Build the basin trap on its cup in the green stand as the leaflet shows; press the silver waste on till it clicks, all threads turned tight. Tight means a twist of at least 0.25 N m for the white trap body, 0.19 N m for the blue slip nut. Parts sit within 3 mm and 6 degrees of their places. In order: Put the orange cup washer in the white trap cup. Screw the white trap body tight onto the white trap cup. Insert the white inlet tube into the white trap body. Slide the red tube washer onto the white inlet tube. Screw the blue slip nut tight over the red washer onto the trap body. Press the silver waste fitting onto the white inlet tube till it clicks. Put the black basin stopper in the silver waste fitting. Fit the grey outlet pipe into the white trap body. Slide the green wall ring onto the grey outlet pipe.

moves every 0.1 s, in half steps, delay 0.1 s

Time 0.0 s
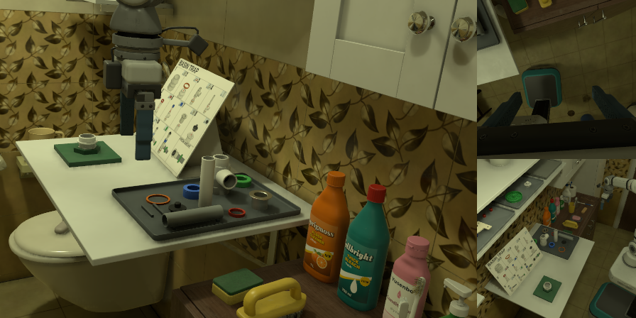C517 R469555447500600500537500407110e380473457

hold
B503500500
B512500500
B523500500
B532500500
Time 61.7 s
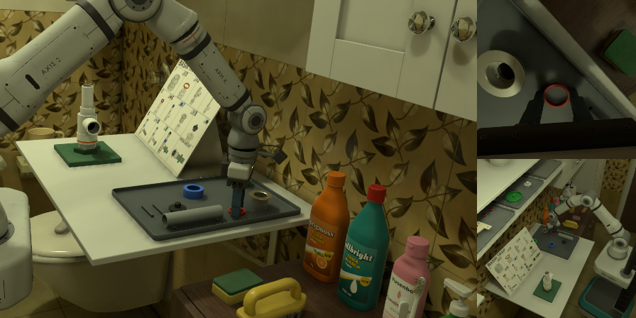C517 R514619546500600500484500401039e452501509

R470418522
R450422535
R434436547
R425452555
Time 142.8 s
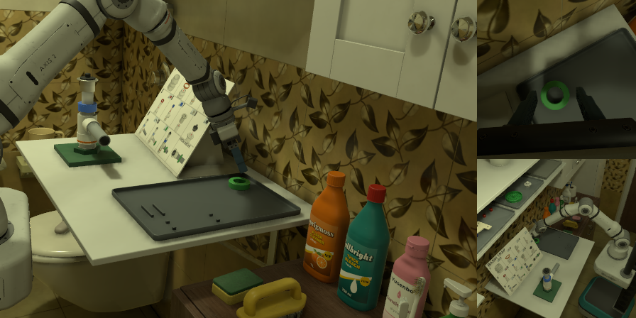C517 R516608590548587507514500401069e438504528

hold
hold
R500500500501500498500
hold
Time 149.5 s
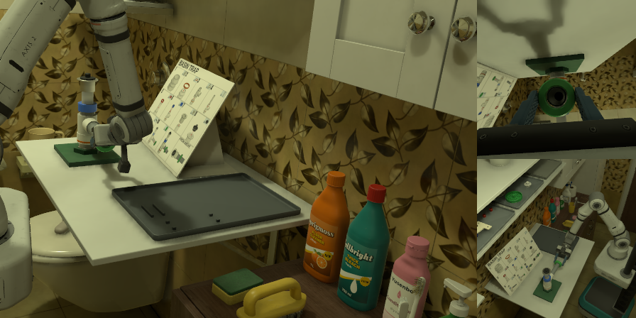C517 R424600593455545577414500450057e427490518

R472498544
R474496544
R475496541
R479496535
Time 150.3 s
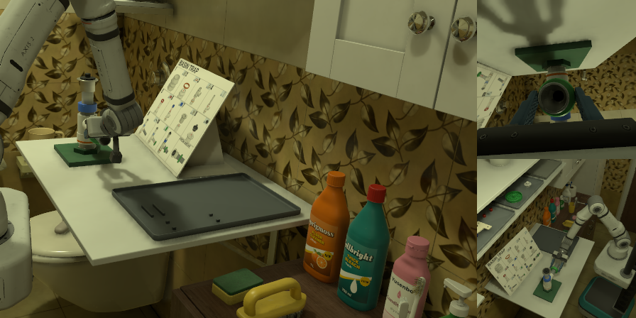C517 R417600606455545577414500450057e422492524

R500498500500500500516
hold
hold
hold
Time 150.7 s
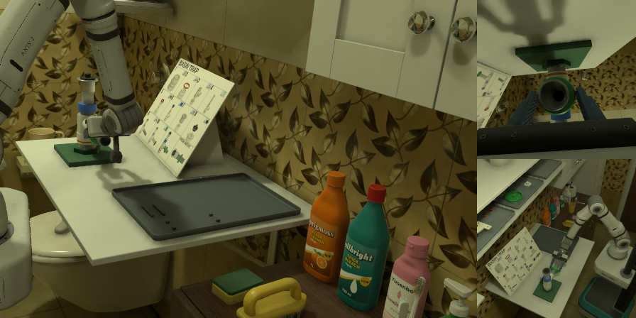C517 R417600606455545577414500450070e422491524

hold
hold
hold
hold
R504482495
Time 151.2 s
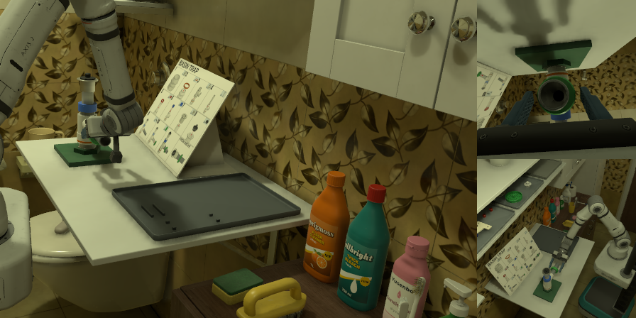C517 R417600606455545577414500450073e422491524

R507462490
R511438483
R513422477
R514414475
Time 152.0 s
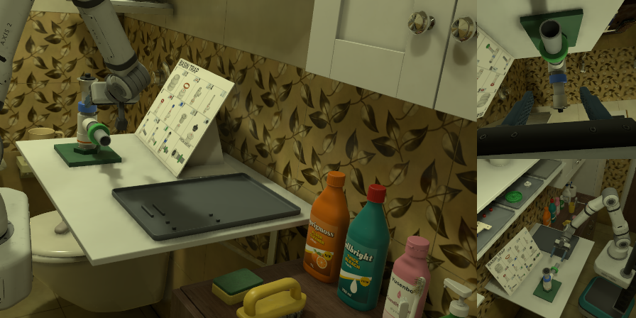C517 R421574598455545577414500450073e412478502

hold
hold
hold
hold
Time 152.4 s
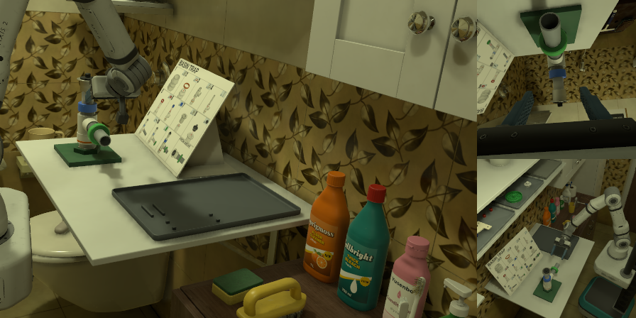C517 R421573598455545577414500450073e412478502

hold
hold
hold
hold
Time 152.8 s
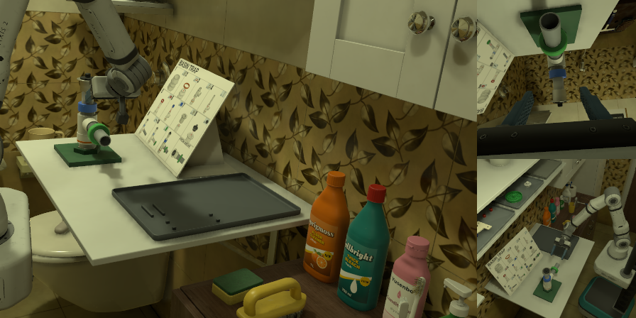C517 R421573598455545577414500450073e412478502

hold
hold
hold
hold
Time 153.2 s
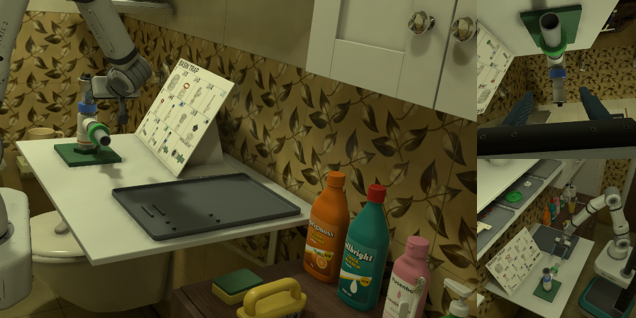C517 R421573598455545577414500450073e412478502

done
